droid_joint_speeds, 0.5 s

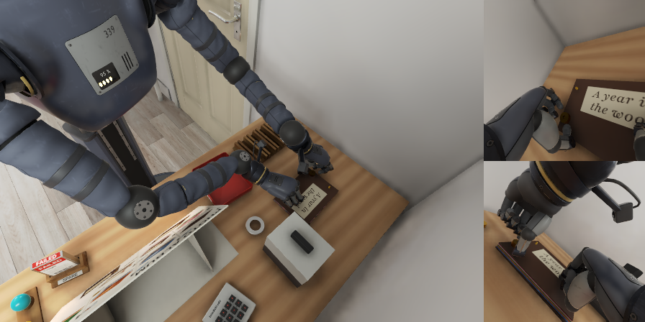R joints 40 -4 -86 63 -32 -64 98, 572 122 21, 52 5 -85, 85 6 52, 0, tips 21 44 80, 17 51 125, 6 44 75, -10 40 66, -22 39 60. L joints 27 26 -40 85 3 -75 68, 584 246 16, 1 -1 -100, -85 -52 0, 20, tips 17 -22 106, 17 -72 107, 6 -44 74, -10 -40 66, -22 -39 59. Torso joints 761. Base. Camera 575 -278 743, -25 51 -82, 87 49 3

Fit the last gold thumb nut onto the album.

[0.00, 0.00, 0.00, 0.00, 0.00, 0.00, 0.00, 1.00, 0.000, 0.000, 0.000, 0.000, 0.000, 0.000, 0.000, 0.000, 0.000, 0.000, 0.000, 0.000, 0.000, 0.000, 0.000, 0.02, 0.01, 0.15, -0.01, -0.04, -0.23, 0.17, 0.79, 0.000, 0.000, 0.000, 0.000, 0.000, 0.000, 0.000, 0.000, 0.000, 0.000, 0.000, 0.000, 0.000, 0.000, 0.000, 0.000, 0.000, 0.000, 0.000]
